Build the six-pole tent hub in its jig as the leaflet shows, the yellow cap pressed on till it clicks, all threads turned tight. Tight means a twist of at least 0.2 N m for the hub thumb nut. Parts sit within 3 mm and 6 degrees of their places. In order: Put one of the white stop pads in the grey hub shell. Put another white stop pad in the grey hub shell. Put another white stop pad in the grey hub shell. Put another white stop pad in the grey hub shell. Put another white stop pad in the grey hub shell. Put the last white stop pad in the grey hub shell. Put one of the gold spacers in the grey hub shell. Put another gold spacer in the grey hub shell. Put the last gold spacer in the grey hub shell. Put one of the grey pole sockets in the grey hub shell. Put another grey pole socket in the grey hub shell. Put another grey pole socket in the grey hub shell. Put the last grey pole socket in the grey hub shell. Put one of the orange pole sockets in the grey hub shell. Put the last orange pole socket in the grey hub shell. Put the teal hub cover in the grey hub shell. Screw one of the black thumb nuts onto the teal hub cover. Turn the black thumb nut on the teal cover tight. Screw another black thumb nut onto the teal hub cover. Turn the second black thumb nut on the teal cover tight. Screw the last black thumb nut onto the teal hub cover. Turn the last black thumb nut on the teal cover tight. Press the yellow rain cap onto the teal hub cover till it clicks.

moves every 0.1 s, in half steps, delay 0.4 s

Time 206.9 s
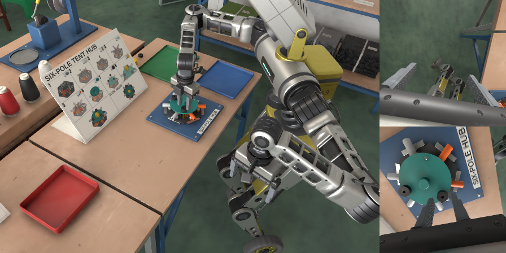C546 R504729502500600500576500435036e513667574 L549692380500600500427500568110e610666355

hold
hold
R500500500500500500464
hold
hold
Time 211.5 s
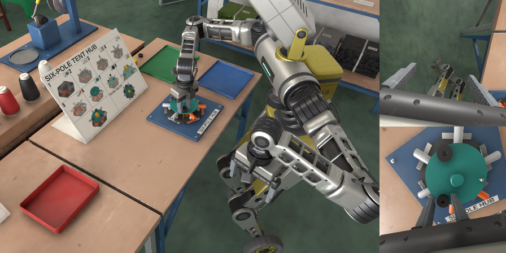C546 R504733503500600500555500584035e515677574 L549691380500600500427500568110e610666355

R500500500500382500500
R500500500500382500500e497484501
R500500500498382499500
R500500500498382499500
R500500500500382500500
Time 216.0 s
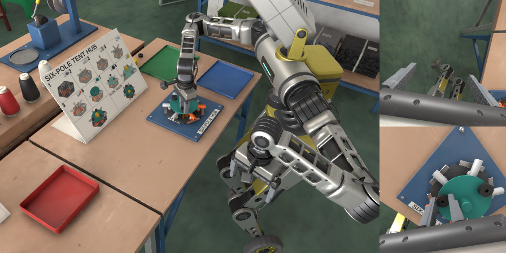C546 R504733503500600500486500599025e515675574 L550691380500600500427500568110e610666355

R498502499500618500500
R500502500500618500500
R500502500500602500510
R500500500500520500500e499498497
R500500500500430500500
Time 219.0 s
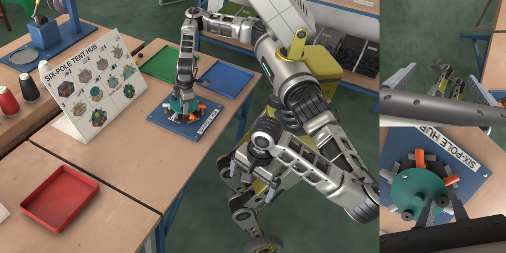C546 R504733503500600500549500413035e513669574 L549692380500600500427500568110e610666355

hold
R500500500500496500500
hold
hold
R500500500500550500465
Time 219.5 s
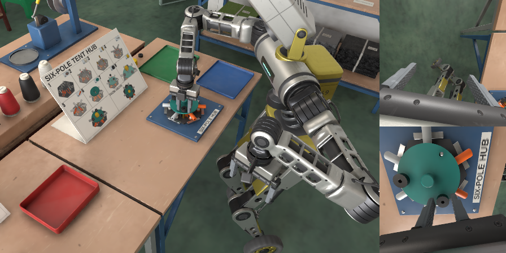C546 R504733503500600500595500469035e513667573 L550692380500600500427500568110e610666355

R500500500500600500500
R500500500500618500500e501502503
R500500500500618500500
R500500500500618500500
R500500500500618500500
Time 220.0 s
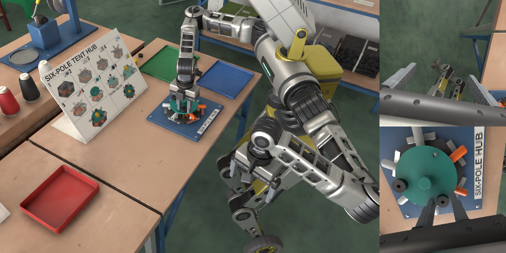C546 R504733503500600500570500429025e513668573 L549692380500600500427500568110e610666355

R500500500500618500500
R500500500500618500500e501504503
R500500500500618500500
R500500500500618500500
R500500500500618500500
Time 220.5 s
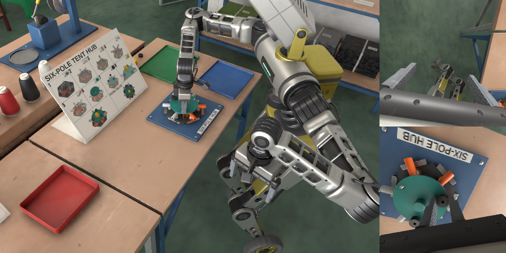C546 R504733503500600500478500402025e514670574 L550692380500600500427500568110e610666355

R501500498500618500500
R499500497500618500500e500504500
R499500497500618500500
R498500499500618500500
R498500499500618500500
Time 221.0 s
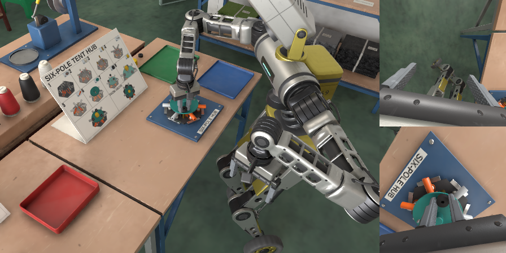C546 R504733503500600500403500477025e514672574 L550692380500600500427500568110e610666355

R498500499500618500500
R498500499500618500500e501506503
R498500499500618500500
R498500499500618500500
R498500499500618500500
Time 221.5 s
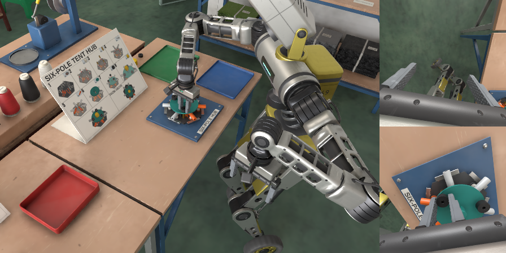C546 R504733503500600500436500577025e514675574 L550692380500600500427500568110e610666355

R498500499500618500500
R498500499500618500500e502506501
R498500499500618500500
R497500501500618500500
R497500501500602500510
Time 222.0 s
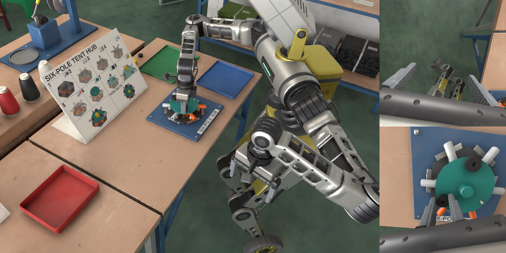C546 R504733503500600500541500591025e515678574 L550692380500600500427500568110e610666355

R499500502500520500509
R500500500500432500500
R500500500500390500500e496484500
R500502500500382500500
R500500500500382500500
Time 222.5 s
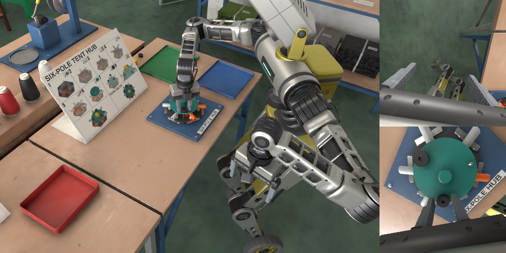C546 R504733503500600500594500534034e516680574 L549692380500600500427500568110e610666355

R502500501500382500500
R500500500500382500500
R500500500500382500500
R501500498500382500500e496484499
R501500498500382500500
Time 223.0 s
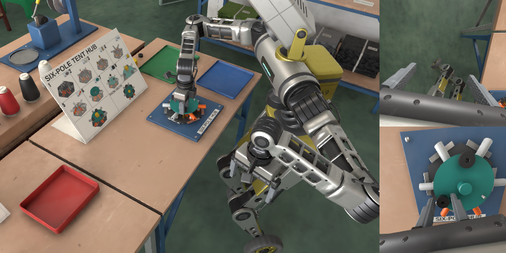C546 R504733503500600500514500599034e515677574 L549692380500600500427500568110e610666355

R500500500500382500500
R500500500500382500500
R500500500500382500500
R500500500500382500500
R500500500500382500500e499484504
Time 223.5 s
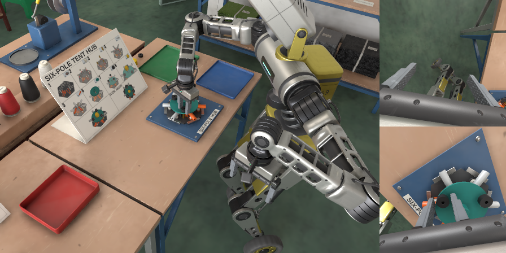C546 R504733503500600500418500557034e514674574 L550692380500600500427500568110e610666355

R500500500500382500500
R500498500500382500500
R500500500500382500500
R500500500500382500500
R500500500501382498500
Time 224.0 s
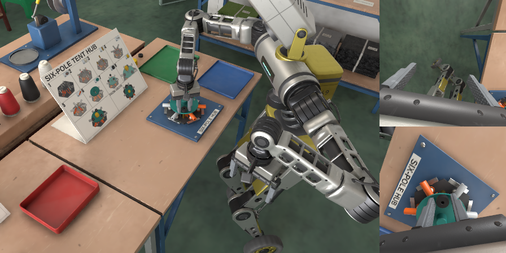C546 R504733503499600500413499451034e514671574 L550692380500600500427500568110e610666355

R500500500501382498500
R500500500500382500500
R500500500500382500500e497486497
R500500500500382500500
R500500500500382500500
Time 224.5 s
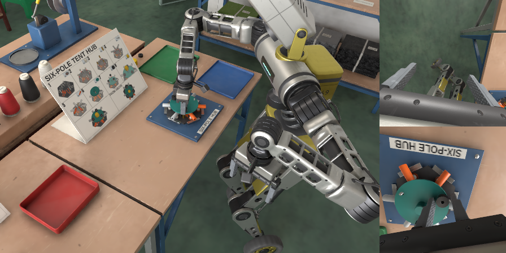C546 R504733503501600500506500400034e513669574 L550692380500600500427500568110e610666355

R500500500500390500500
R500498500500432500500
R500500500500476500500
hold
hold
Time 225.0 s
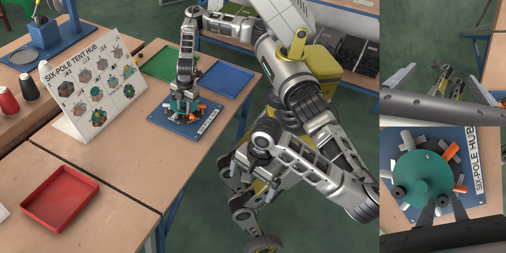C546 R504733503500600500591500459034e513667573 L549692380500600500427500568110e610666355

R500500500500550500466
R500500500500600500500
R500500500500618500500e501502503
R500500500500618500500
R500500500500618500500
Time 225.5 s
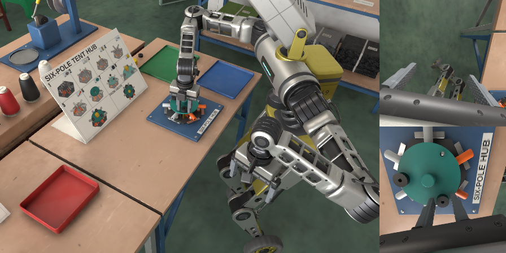C546 R504733503500600500590500456034e513667573 L550692380500600500427500568110e610666355

R500500500500618500500
R500500500500618500500
R500500500500618500500
R500500500500618500500e501502503
R500500500500618500500
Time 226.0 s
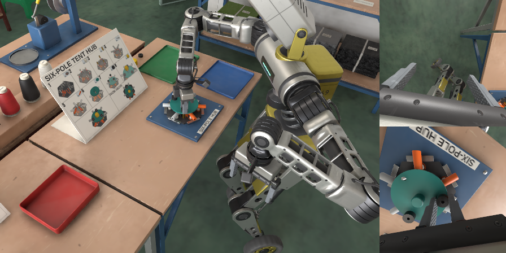C546 R504733503500600500500500400024e514669574 L549692380500600500427500568110e610666355

R500500500500618500500
R498500499500618500500
R498500499500618500500
R498500499500618500500
R498500499500618500500e500506496
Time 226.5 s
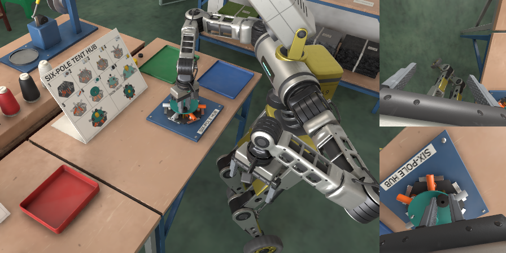C546 R504733503500600500410500456024e514671574 L550692380500600500427500568110e610666355

R498500499500618500500
R498500499500618500500
R498500499500618500500
R498500499500618500500e500504500
R498500499500618500500
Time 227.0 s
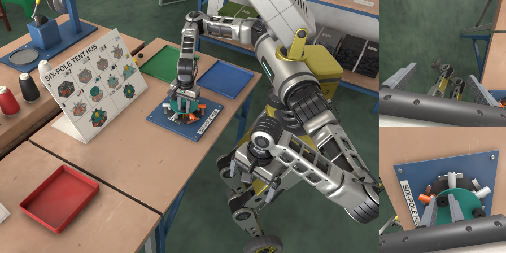C546 R504734503500600500421500561024e514674574 L550691380500600500427500568110e610666355

R498500499500618500500
R498500499500618500500
R498500499500618500500
R497500501500618500500
R497500501500618500500e502506501
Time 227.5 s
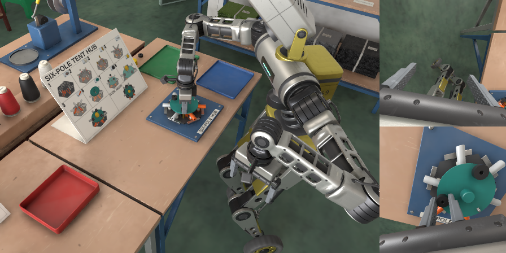C546 R504734503500600500519500598024e515676574 L550692380500600500427500568110e610666355

R497500501500602500510
R499500502500520500500
R500500500500432500500
R500500500500390500500
R500500500500382500500
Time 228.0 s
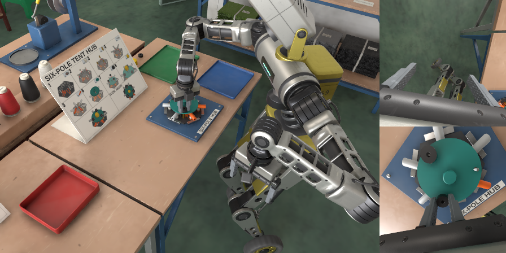C546 R504734503500600500596500529034e515679574 L549691380500600500427500568110e610666355

R500500500500382500500
R502500501500382500500e497484501
R500500500500382500500
R500500500500382500500
R501500498500382500500
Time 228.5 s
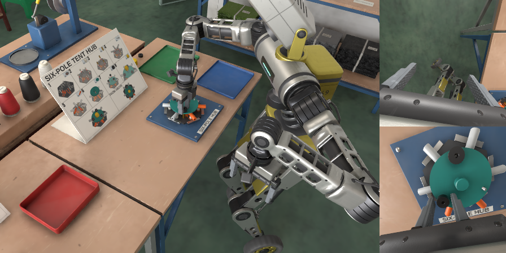C546 R504734503500600500536500593034e515678574 L549692380500600500427500568110e610666355

R500500500500382500500
R500500500500382500500e497486501
R500500500500382500500
R500500500500382500500
R500500500500382500500
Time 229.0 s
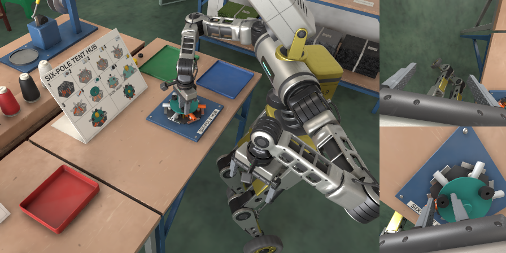C546 R504734503500600500432500573034e514675574 L550692380500600500427500568110e610666355

R500500500500382500500
R500500500500382500500
R500500500500382500500e498486499
R500500500500382500500
R500500500500382500500
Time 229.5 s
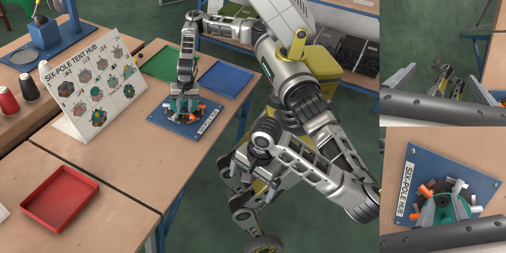C546 R504734503500600500404500471034e514672574 L550692380500600500427500568110e610666355

R500500500501382498500
R500500500500382500500
R500500500500382500500
R500500500500382500500e497486497
R500498500500382500500
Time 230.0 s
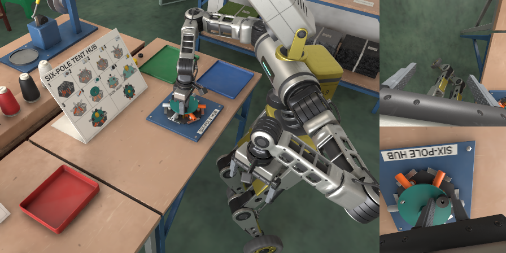C546 R504734503500600500484500401034e514669574 L550692380500600500427500568110e610666355

R500498500500382500500
R500500500500390500500
R500502500500432500500
R500500500500476500500
hold
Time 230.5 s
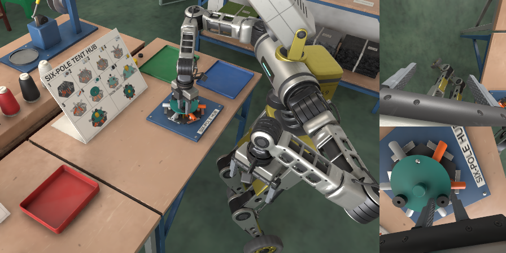C546 R504733503500600500582500442034e513667573 L550692380500600500427500568110e610666355

hold
R500500500500548500466
R500500500500596500500
R500502500500612500500
R500502500500614500500e500500500
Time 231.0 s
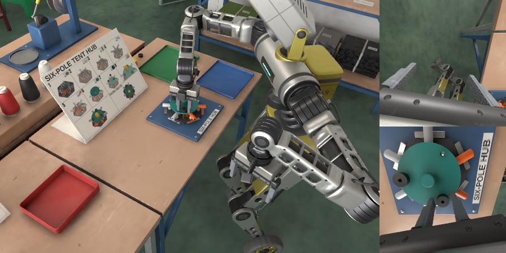C546 R504733503500600500595500470034e513667573 L550692380500600500427500568110e610666355

R500502500500614500500
R500502500500614500500
R500502500500614500500
R500502500500612500500
R500502500500612500500
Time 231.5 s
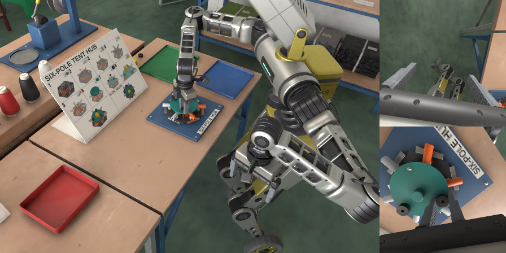C546 R504733503500600500526500404025e513668574 L550691380500600500427500568110e610666355

R500502500500614500500
R501502498500614500500e500504500
R501502498500614500500
R501502498498612499500
R499502497498612499500
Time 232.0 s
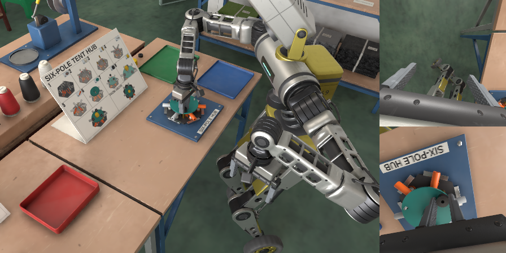C546 R504733503500600500428500430025e514671574 L550692380500600500427500568110e610666355

R498502499500614500500
R498502499500614500500e500504500
R498502499500614500500
R498502499500614500500
R498502499500614500500
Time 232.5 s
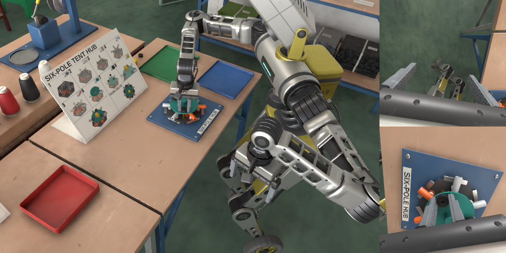C546 R504734503500600500404500530025e514673574 L550692380500600500427500568110e610666355

R498502499500614500500
R498502499500614500500
R500502500500614500500
R500502500500616500500e502506501
R500502500500608500500
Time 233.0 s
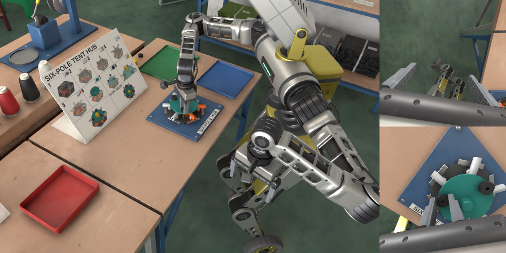C546 R504734503500600500480500598025e515676574 L550692380500600500427500568110e610666355

R500500500500568500500
hold
R501500498500506500500
hold
hold
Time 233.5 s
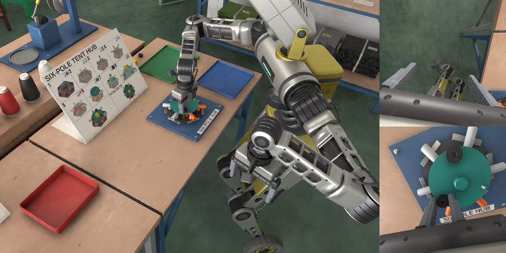C546 R504734503500600500565500576025e515678574 L550692380500600500427500568110e610666355

R501500498500502500512
hold
R500498500
R499482502
R497462507500500500504
R484454535501496503500
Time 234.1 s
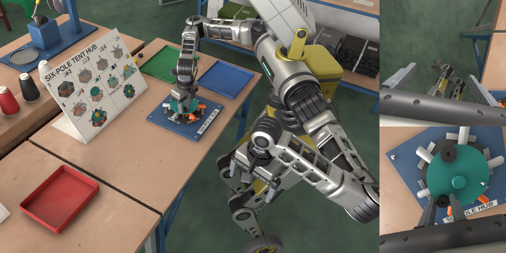C546 R504734503500600500567500574036e515678574 L550692380500600500427500568110e610666355

R468458565505492504500
R459476587506490507500
R453492596506490507500
R452500599508488507500
R451500601507488509500
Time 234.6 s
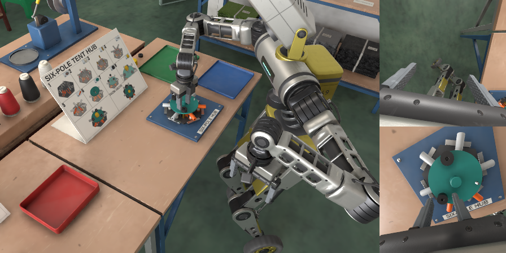C546 R501726508498600501566500575040e518673579 L550692380500600500427500568110e610666355

R451500601507488509500
R451500601507488509500
R451500601505490509500
R452500599505490509500
R452500599507488509500
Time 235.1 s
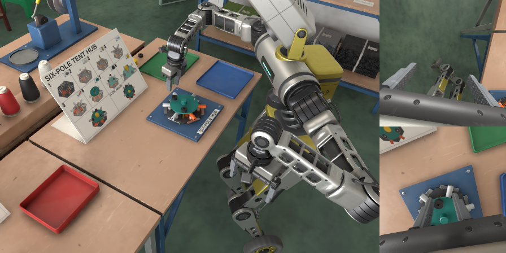C546 R488724534491599506557500582040e531670594 L549692380500600500427500568110e610666355

R450498599506488511500
R449498600504488510500
R451500601505488509500
R452500599505488509500
R451498597504488510500e510492506
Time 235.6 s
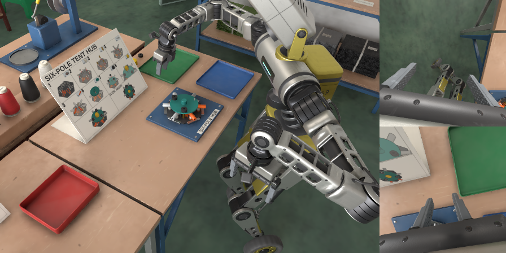C546 R475724562482598510548500588040e542668602 L550692380500600500427500568110e610666355

R450498599504488510500e507494503
R452498599504490510500e498498499
R453500597504490510500
R451500597504488510500
R450508592504488510500
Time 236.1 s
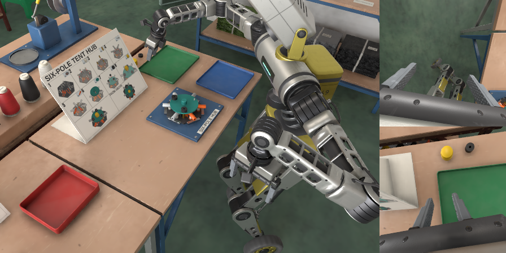C546 R461724589472595511538500593040e545666604 L550691380500600500427500568110e610666355

R457520582503490510500
R471542551502494507500
R486558520
R495554502
R498538499
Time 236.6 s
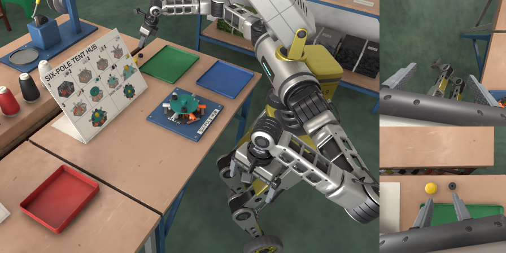C546 R448725616463592511528500596040e539669600 L550692380500600500427500568110e610666355

R501520498
hold
R500500500
hold
hold
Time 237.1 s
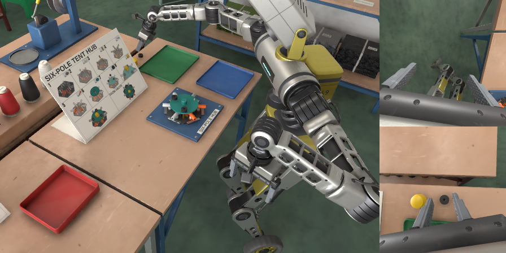C546 R445737621461591511526500596040e536673598 L550692380500600500427500568110e610666355

R500516500
R500534500
R500542500500498500500
R499538497
R500526500
R500514500500500500460
